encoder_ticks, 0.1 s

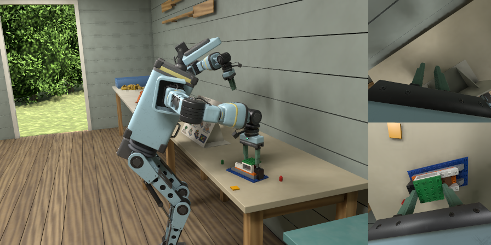R joints 104 81 -90 111 -97 78 0, 418 -449 84, 1 0 -100, -51 86 -1, 63. L joints 144 62 -93 118 -84 92 27, 473 292 326, 31 0 -95, -47 -87 -15, 24. Torso joints 400. Base. Camera 72 -1866 615, 2 97 -23, 100 -4 -4
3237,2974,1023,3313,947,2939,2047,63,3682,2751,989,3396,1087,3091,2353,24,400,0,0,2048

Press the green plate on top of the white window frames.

3223,2964,1014,3300,940,2922,2045,53,3682,2746,989,3391,1087,3092,2353,24,399,0,0,2048
